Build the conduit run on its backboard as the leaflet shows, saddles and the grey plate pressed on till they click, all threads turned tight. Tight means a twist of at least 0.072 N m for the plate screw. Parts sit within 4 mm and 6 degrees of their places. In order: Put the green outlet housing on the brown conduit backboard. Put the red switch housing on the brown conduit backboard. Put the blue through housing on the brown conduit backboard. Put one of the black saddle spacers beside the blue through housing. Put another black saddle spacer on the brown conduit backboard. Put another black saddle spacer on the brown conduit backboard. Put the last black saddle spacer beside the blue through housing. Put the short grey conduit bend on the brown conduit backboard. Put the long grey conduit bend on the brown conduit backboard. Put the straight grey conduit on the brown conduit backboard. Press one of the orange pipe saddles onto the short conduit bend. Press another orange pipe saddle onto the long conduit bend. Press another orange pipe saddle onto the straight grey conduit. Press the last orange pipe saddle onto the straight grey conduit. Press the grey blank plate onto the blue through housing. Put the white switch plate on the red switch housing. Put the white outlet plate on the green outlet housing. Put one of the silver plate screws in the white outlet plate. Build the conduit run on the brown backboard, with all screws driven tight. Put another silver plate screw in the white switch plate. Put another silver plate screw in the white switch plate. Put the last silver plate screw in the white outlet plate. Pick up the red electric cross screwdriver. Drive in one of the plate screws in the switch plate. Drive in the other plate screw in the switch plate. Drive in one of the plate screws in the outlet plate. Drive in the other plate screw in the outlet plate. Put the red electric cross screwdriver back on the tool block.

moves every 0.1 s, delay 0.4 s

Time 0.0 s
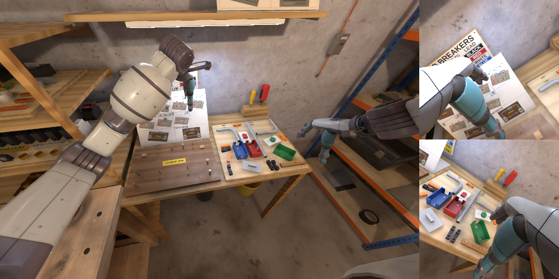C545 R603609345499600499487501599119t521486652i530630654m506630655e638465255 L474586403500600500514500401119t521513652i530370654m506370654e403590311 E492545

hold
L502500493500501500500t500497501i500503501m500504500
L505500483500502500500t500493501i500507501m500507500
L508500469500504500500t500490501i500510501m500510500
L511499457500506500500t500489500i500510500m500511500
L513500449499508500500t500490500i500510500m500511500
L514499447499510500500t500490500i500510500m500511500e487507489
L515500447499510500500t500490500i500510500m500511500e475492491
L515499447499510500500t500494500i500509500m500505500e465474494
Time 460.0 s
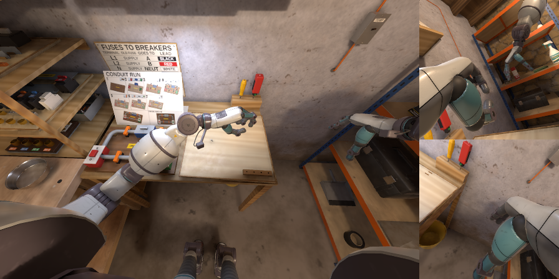C555 R629615328499600500509500600119t521486652i530630654m506630655e660493214 L539612344578562509441578479005t524460633i526423635m509446593e395638275 E506554

L487479528496483487500e499500498
L486483531495483490500e501501500
L485486532494482492500e503501502
L486491532492482495500e503500504
L486495531491483498500e504500505
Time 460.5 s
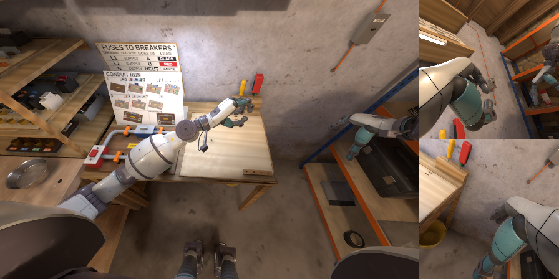C555 R629615328499600500509500600119t521486652i530630654m506630655e660493214 L537598352591535524473591468005t524460633i526423635m509446593e389635274 E506554

L488500528490485501500e505500506
L489506524489486504500e505500506
L491512520488488507500e505499507
L493516516487490509500e505498508
L495520510486493510500e505498508
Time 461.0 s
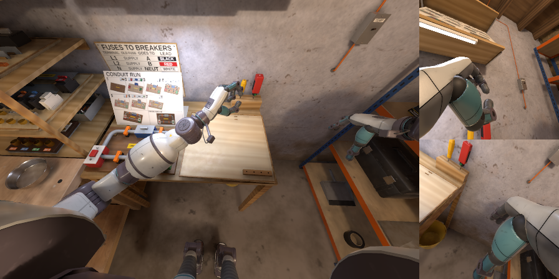C555 R629615328499600500509500600119t521486652i530630654m506630655e660493214 L529592368584529545495588453005t524460633i526423635m509446593e389634276 E506554

L497523504485496512500e503497508
L497525498485499514500e501496509
L496524494486501516500e499494510
L494523491487503517500e496492511
L491519489489505517500e493489512
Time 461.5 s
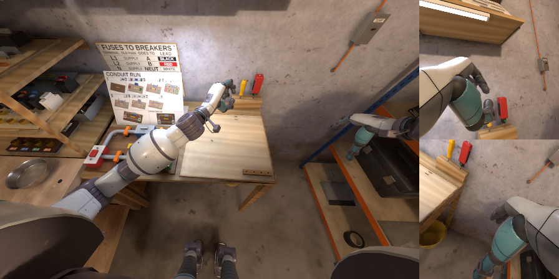C555 R629615328499600500509500600119t521486652i530630654m506630655e660493214 L524600378571548551497575434005t524460633i526423635m509446593e391634279 E506554

L488517486489506517500e490486512
L484515484490508517500e487484512
L481510484491509517500e485482512
L478509483492510517500e483481511
L476504483493510517500e483480512
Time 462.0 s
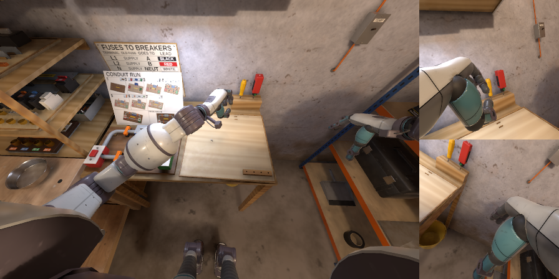C555 R629615328499600500509500600119t521486652i530630654m506630655e660493214 L521613374556575536478555420005t524460633i526423635m509446593e390631283 E506554

L475503483494510516500e482479510
L474501484495510515500e483479509
L475499484495511514500e483479508
L475498485495510513500e485481508
L477497486495509511500e486482506
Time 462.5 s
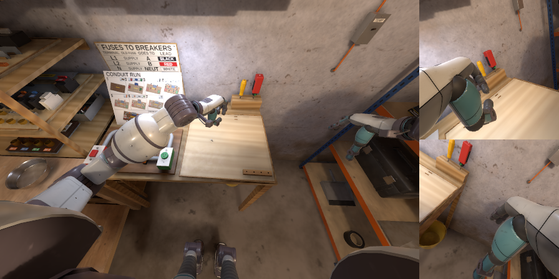C555 R629615328499600500509500600119t521486652i530630654m506630655e660493214 L511619365535592518452534419005t524460633i526423635m509446593e383623288 E506554

L478497487496508510500e487484505
L481495489497508509500e489485505
L483497489497507508500e491488504
L486496492497506506500e493489503
L489497493497504505500
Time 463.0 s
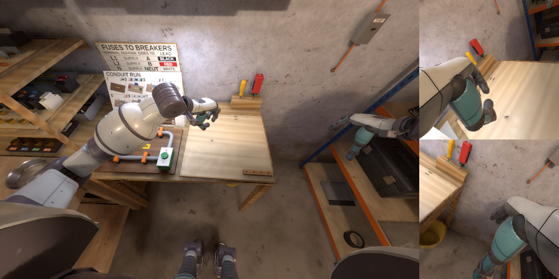C555 R629615328499600500509500600119t521486652i530630654m506630655e660493214 L497620356514599506433514427005t524460633i526423635m509446593e375614291 E506554

L491498495498503504500
L495499496499503502500
L497499499
hold
hold
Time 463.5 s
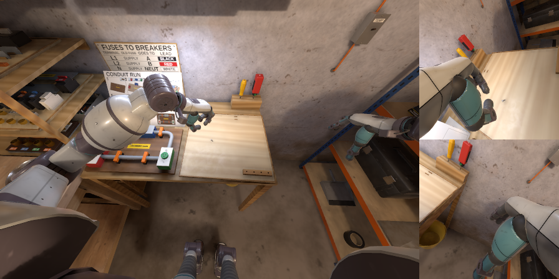C555 R629615328499600500509500600119t521486652i530630654m506630655e660493214 L489618351502600501424502435005t524460633i526423635m509446593e370608292 E506554

L500500500
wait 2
L502507504498500499500
L504515509496500497500
L507525516492499494500
L509531521489499491500
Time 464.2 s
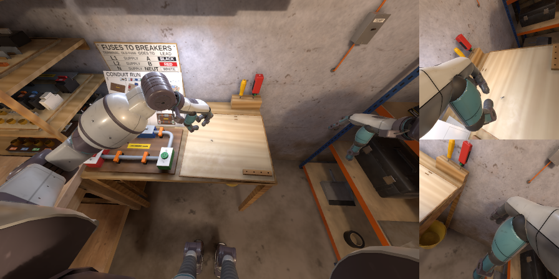C555 R629615328499600500509500600119t521486652i530630654m506630655e660493214 L487618350501600500423501437005t524460633i526423635m509446593e369606293 E506554

L510536523486499489500
L510537524486499488500
L510538523486499487500
L509539522487499487500
L507540519487499488500
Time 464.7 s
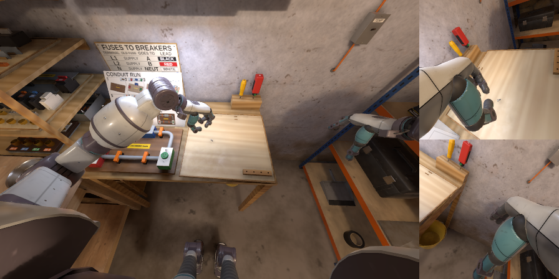C555 R629615328499600500509500600119t521486652i530630654m506630655e660493214 L491628356510599488423499436005t524460633i526423635m509446593e372610292 E506554

L506540516488499489500
L504534511491499492500
L502527506495499495500
L500515502498499498500
L500506500
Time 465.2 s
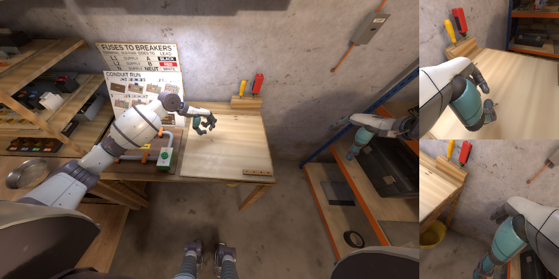C555 R629615328500600500509500600119t521486652i530630654m506630655e660493214 L496647366530588464424499435005t524460633i526423635m509446593e380620290 E506554

hold
L500500500500500500500
L500501500
hold
L501501498500499500500
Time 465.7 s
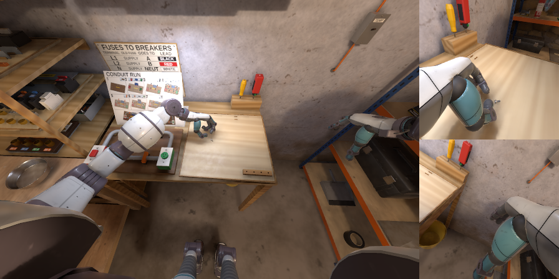C555 R629615328499600500509500600119t521486652i530630654m506630655e660493214 L497656368536583458424500435005t524460633i526423635m509446593e385624288 E506554

L504503494500496500500
L506507491500494500500
L507510490500493500500
L505512492500493500500
L503513495
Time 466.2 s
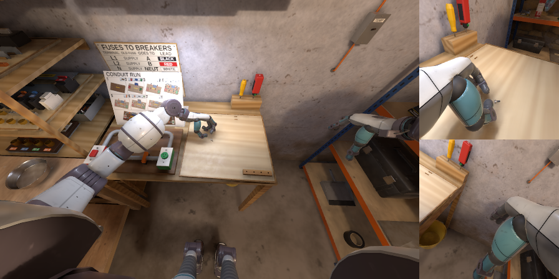C555 R629615328499600500509500600119t521486652i530630654m506630655e660493214 L497656367536583458425500434005t524460633i526423635m509446593e385625288 E506554

L501512499
L500507500
L500503500
hold
hold
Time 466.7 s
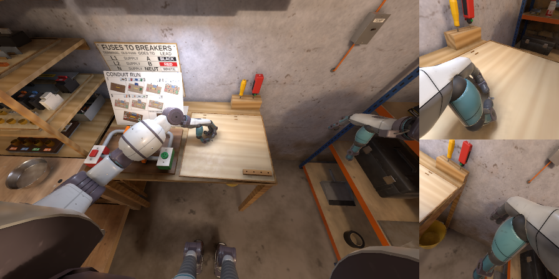C555 R629615328499600500509500600119t521486652i530630654m506630655e660493214 L500662364540583462432500427005t524460633i526423635m509446593e384628282 E506554

Lt499496501i500503500
Lt499494500i500505500
hold
Lt499496500i500505500
Lt499497500i500505500
Li500505500
Lt499496500i500505500
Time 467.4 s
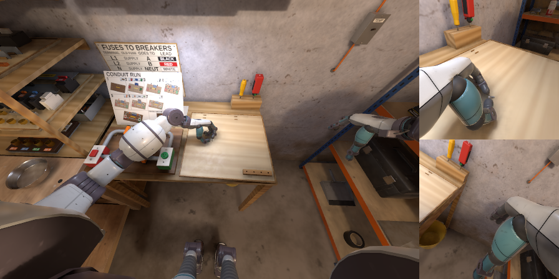C555 R629615328499600500509500600119t521486652i530630654m506630655e660493214 L500662364540583462432500427002t525458633i527426635m509446593e384628282 E506554

hold
Lt499499499i500501499
Lt500497498i501503497m500500497
L501502500m500501496
L500499500i501504498
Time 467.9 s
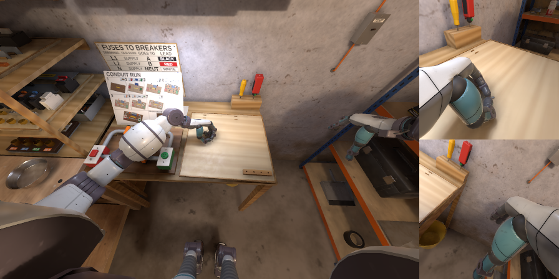C555 R629615328499600500509500600119t521486652i530630654m506630655e660493214 L500662364540583462432500427000t525456634i527432636m509446593e384628282 E506554

L500497500m500500496
L500493500i500503499m500500496
L500491500t500498499i500502499m500500496
L500490500m500499497
L500491500
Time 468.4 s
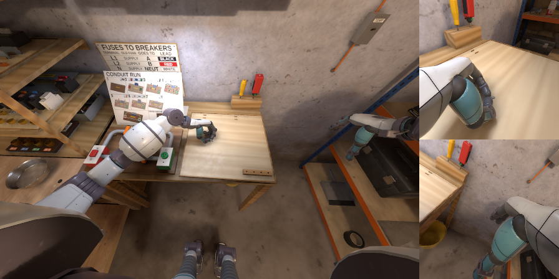C555 R629615328499600500509500600119t521486652i530630654m506630655e660493214 L500662364540583462432499427000t525455633i528433635m509447589e384628282 E506554

Lm500499500
hold
hold
hold
hold
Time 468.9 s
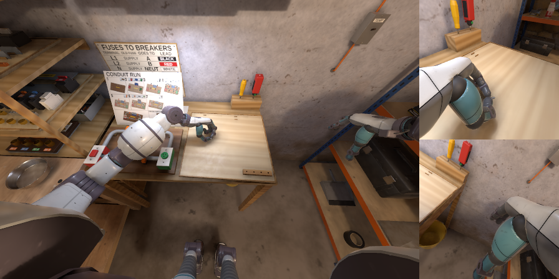C555 R629615328499600500509500600119t521486652i530630654m506630655e660493214 L500658364540583462432500427000t524456633i527433635m509445584e383627283 E506554

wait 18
L501499500502503502500
L501498500503505503500
L501496500504507504500
L500496500504508505500
L499494500505510505500
L499492500506511505500
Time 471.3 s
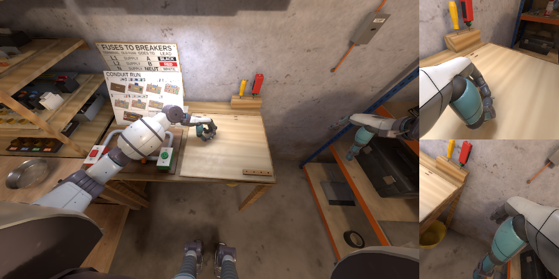C555 R629615328499600500509500600119t521486652i530630654m506630655e660493214 L500658364538584462430500429000t524456633i527433635m509445585e384627283 E506554

L498492498506511505500
L497490498506511506500
L496491497507512506500
L495490497508513506500
L494489496508513505500
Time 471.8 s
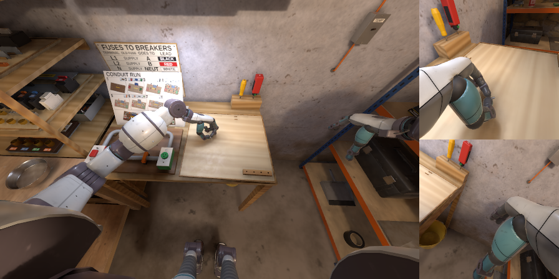C555 R629615328499600500509500600119t521486652i530630654m506630655e660493214 L499655364525590465419499441000t524456633i527433635m509445585e384623289 E506554

L493488496509513505500
L491489494509514505500
L490488493509514504500
L488489492510514504500
L486490491510515504500
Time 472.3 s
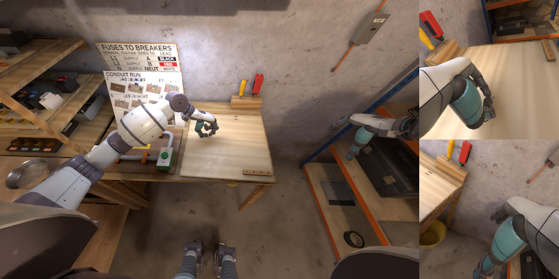C555 R629615328499600500509500600119t521486652i530630654m506630655e660493214 L496650363509596474409498459000t524456633i527433635m509445585e383618295 E506554

L485490490511515503500
L484489489511515502500
L482491487511515502500
L480491486511516501500
L480493485511516500500
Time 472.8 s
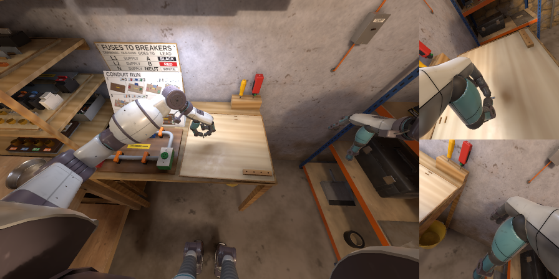C555 R629615328499600500509500600119t521486652i530630654m506630655e660493214 L490645360498600491402496483000t524456633i527433635m509445585e378613296 E506554

L479494484511515500500
L478495483510515500500
L477495483510515499500
L477496482510515498500
L476498481511514498500
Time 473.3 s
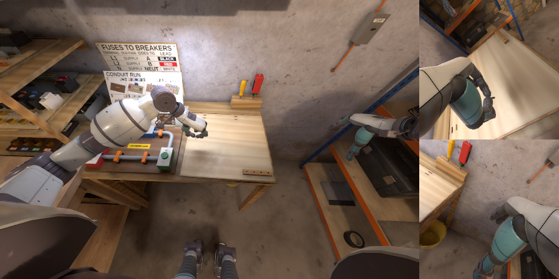C555 R629615328499600500509500600119t521486652i530630654m506630655e660493214 L480641354496599513400495509000t524456633i527433635m509445585e368607291 E506554

L476499481510514497500
L476500481510514497500
L477501481509514496500
L478502481509514496500
L479502482508513495500
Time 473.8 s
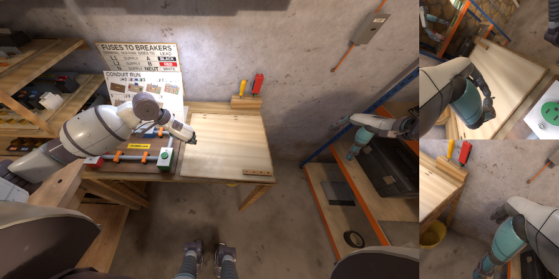C555 R629615328499600500509500600119t521486652i530630654m506630655e660493214 L469638345504595532406493533000t524456633i527433635m509445585e354599279 E506554

L480503482508513495500
L481504483507512495500
L482504484507511495500
L484504484507511495500
L485504485506510495500
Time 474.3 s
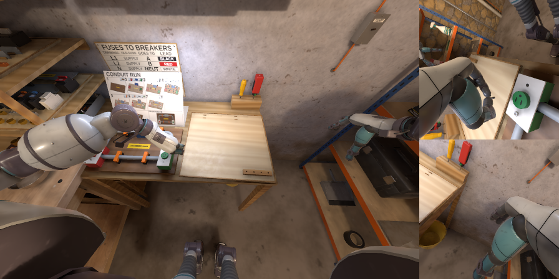C555 R629615328499600500509500600119t521486652i530630654m506630655e660493214 L458639337520587544416493553000t524456633i527433635m509445585e340586264 E506554

L486505486505510496500
L487505488504509496500
L489504489504507496500
L491504490503506497500
L493503492
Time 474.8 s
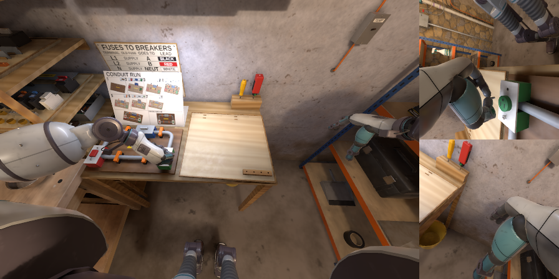C555 R629615328499600500509500600119t521486652i530630654m506630655e660493214 L451640329536579549426492567000t524456633i527433635m509445585e331571253 E506554

L495503494
L497502496
L498502497
hold
hold
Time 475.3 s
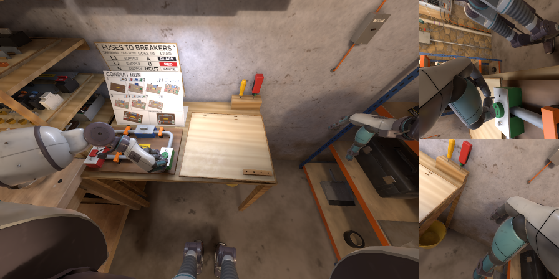C555 R629615328499600500509500600119t521486652i530630654m506630655e660493214 L446642324545575549433492574000t524456633i527433635m509445585e328562249 E506554

hold
L500502500500501499500
L500503501500502498500
L500503501
hold
hold
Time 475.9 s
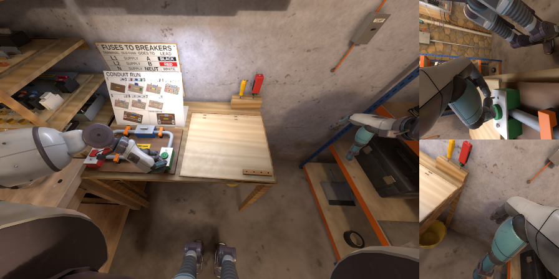C555 R629615328499600500509500600119t521486652i530630654m506630655e660493214 L446642323545575549434492574000t524456633i527433635m509445585e328560248 E506554

hold
L500501500499500500500
L499503500499500499500
L499505501499500499500
L500505500499500499500
L501505500
hold
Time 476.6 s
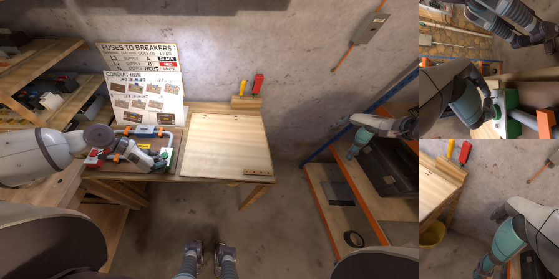C555 R629615328499600500509500600119t521486652i530630654m506630655e660493214 L446644323547574548435493575000t524456633i527433635m509445585e328562248 E506554

L500502500
hold
L500502500
hold
L500502500
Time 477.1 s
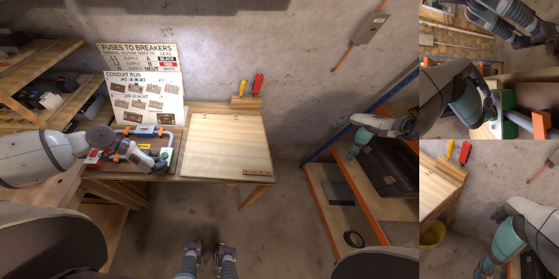C555 R629615328499600500509500600119t521486652i530630654m506630655e660493214 L446646323548574547435495576000t524456633i527433635m509445585e329564248 E506554

L500502500
L500502500
hold
L500500500
hold
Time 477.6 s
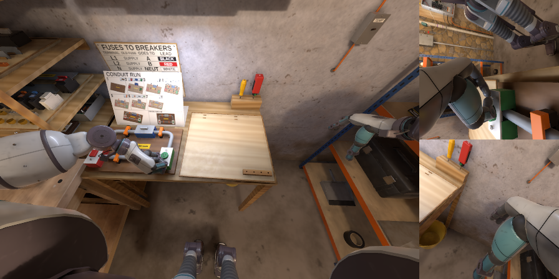C555 R629615328499600500509500600119t521486652i530630654m506630655e660493214 L446647323548574547435495575000t524456633i528433635m509445585e329564248 E506554

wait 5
Lt500499500i500501500
Lt500501500i500499500
hold
Lt500502500i500498500
Lt500502500
Lt500504500i499496500
Lt500504500i499491500m500500503
Li499492500m500501505
Li500496500m500501506
L500498500m500500505
L500490500i500501500
L500483500t500499500
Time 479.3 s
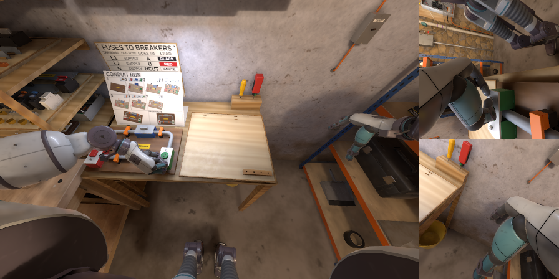C555 R629615328499600500509500600119t521486652i530630654m506630655e660493214 L446647323548574547435495575002t524460633i527428635m509445585e329565248 E506554

L499481500t500498500
L500485500
hold
hold
L500500501
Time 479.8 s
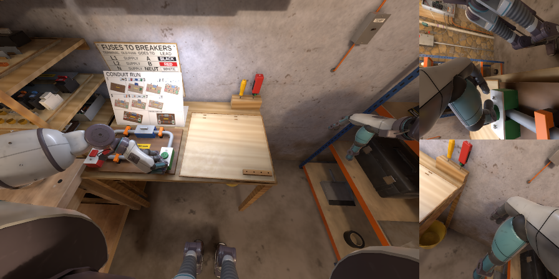C555 R629615328499600500509500600119t521486652i530630654m506630655e660493214 L446643323548574547435495575006t524461633i527424635m509446592e328562248 E506554

hold
hold
L500497499
L500494499
L500494500
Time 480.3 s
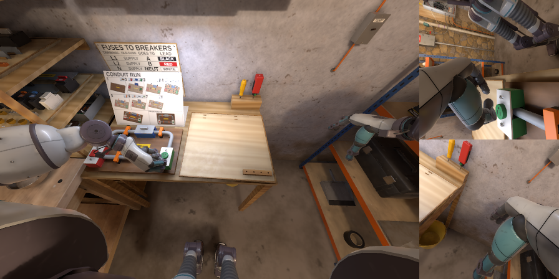C555 R629615328499600500509500600119t521486652i530630654m506630655e660493214 L446639323548574547435495575004t524459633i527424635m509446592e328559248 E506554

hold
hold
hold
Li500499501m500500501
Lt500506507i499492509m499500508
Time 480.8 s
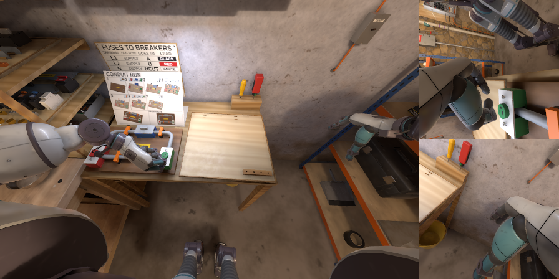C555 R629615328499600500509500600119t521486652i530630654m506630655e660493214 L446638323548574547435495575004t524459633i527424635m509446592e328558248 E506554

Lt500522518i500474519m498491532
Lt501537519i503457517m498460554
Lt498544511i504461508m501433550
Lt499532502i507474500m502440527
Lt497516498m502461506
Lt498506498i504496499m501484500
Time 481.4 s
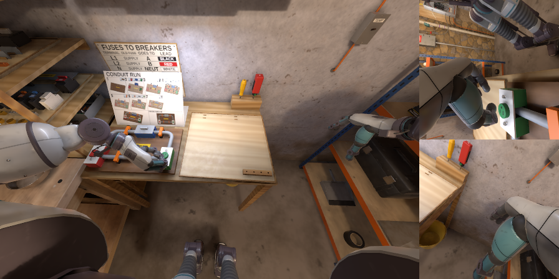C555 R629615328499600500509500600119t521486652i530630654m506630655e660493214 L446637323548574547435495575028t524473647i526405651m507443615e328558248 E506554

hold
hold
hold
hold
hold
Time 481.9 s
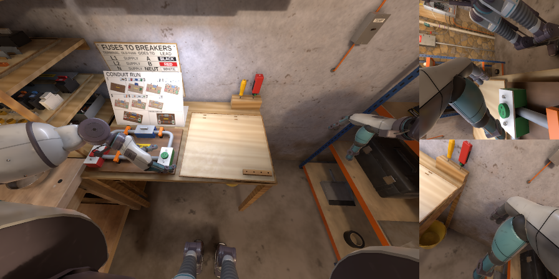C555 R629615328499600500509500600119t521486652i530630654m506630655e660493214 L446637323548574547435495576119t522512652i533372654m509371655e328558248 E506554

hold
L500487500500499500500t500492502i500503501m500502500
L502474501499498501500t500488502i500507501m500506500
L505458505498496502500t500486501i500510500m500509500
L511451508497494502500t500488500i500509499m500511500
L518448515497492503500t500490500i500505498m500511500
L526454522496490504500t500491500i500505499m500511500
L532465528495490503500t500490500i500507500m500511500
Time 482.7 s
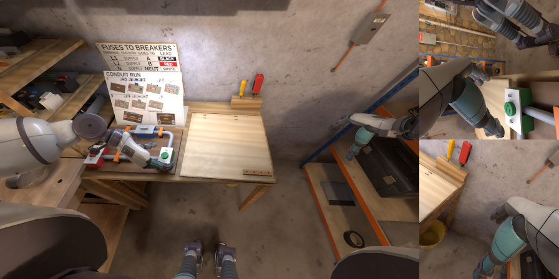C555 R629615328499600500509500600119t521486652i530630654m506630655e660493214 L446631323546575547433495574108t521504654i534378656m509374655e327554248 E506554

L535474532495490503500t500489500i500510500m500511500
L538484536495490503500t500497500i500510500m500511500e536557556
L543490539496490503500t500498500i500511500m500505500
L545494540496490503500t500499500i500505500m500505500
L546496539495489503500i500504500
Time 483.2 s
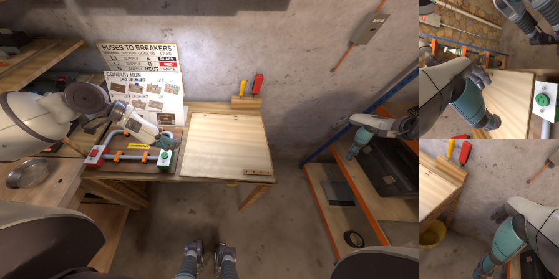C555 R629615328500600500509500600119t521486652i530630654m506630655e660493214 L457609333535581548423496564077t521488653i534389655m509392655e331566257 E506554

L545496540495489503500t500502500i500501500m500501500
L545497540495489502500t500498500i500503500m500502500
L544498540495489502500t500499500i500501500m500501500
L544498540495489502500
L544497540495490502500t500499500m500499500
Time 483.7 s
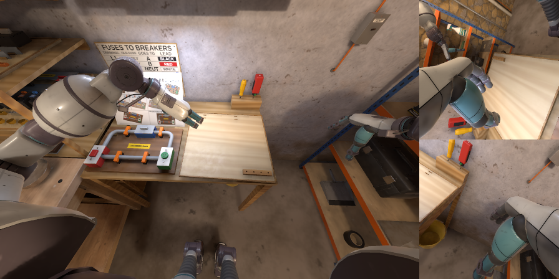C555 R629616328500600500509500600119t521486652i530630654m506630655e660493214 L478605352522587545413496549062t521484653i534401655m509401655e353590286 E506554

L544497540495490501500m500499500
L544498541495489501500t500499500m501500500
L544499541495489501500m500501500
L544498541495489501500
L543498541495489500500
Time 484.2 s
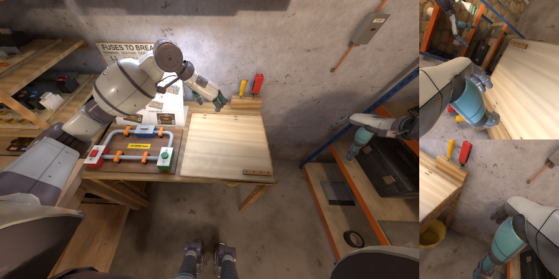C555 R629616328500600500509500600119t521486652i530630654m506630655e660493214 L500603372510592539406497533060t521483653i534402655m509402655e379595311 E506554

L543498541495489500500
L543499541495490500500
L543498541495490499500
L543499542495489499500
L542499542495489499500
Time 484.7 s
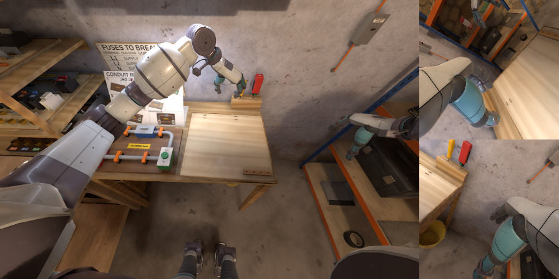C555 R629616328500600500509500600119t521486652i530630654m506630655e660493214 L522601393502596529401498515059t521483653i534402655m509402655e406592328 E506554

L543499542495489499500
L542499542496489499500
L542499542496490498500
L540500540497491498500
L539501538498493499500e557459504
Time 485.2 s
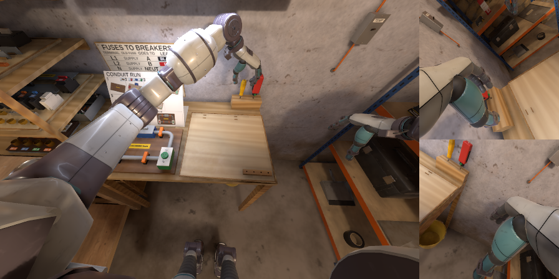C555 R629616328500600500509500600119t521486652i530630654m506630655e660493214 L543600413498598518400498497059t521483653i534402655m509403655e434584338 E506554

L533502532500496499500e550455502
L524502526501497499500e542460498
L513503517e528475496
Le512491499
L499503504
